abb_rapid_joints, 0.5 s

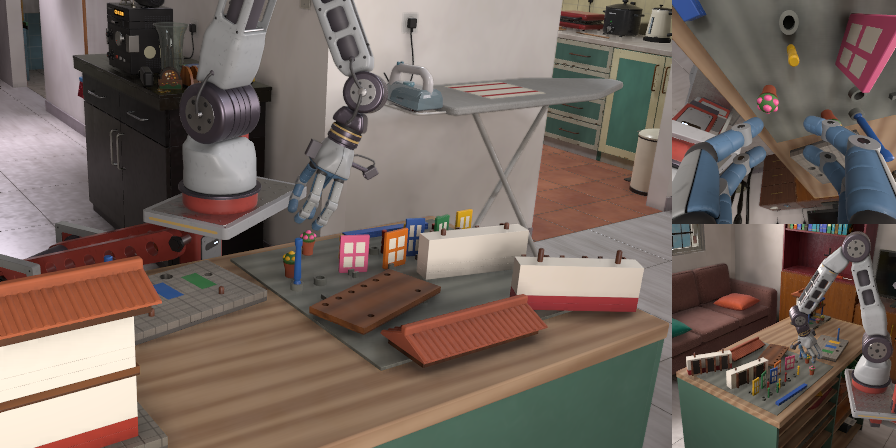R joints 8 14 139 -26 47 63, 554 -119 95, -31 -27 -91, 64 -77 1, 43, tips 18 -30 146, 18 29 146, -18 30 146, -18 -29 146. Torso joints 398. Base. Camera 1216 -1428 603, -39 86 -34, 90 43 5
MoveAbsJ [8.4,13.9,138.7,-25.6,46.9,62.6], vmax, fine, tool0;
g_MoveTo 42.8;
Set_thumb [18.4,-29.5,146.4];
Set_index [18.4,29.3,146.4];
Set_middle [-18.4,29.7,146.2];
Set_ring [-18.4,-29.3,146.2];
Set_torso [397.6];
Set_base [0.0,0.0,0.0];

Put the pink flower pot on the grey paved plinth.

MoveAbsJ [4.7,15.4,140.4,-26.6,47.9,67.5], vmax, fine, tool0;
g_MoveTo 43.1;
Set_thumb [18.4,-29.1,146.1];
Set_index [18.4,30.2,146.1];
Set_middle [-18.4,29.8,146.2];
Set_ring [-18.4,-28.5,146.4];
Set_base [-0.1,0.0,0.0];
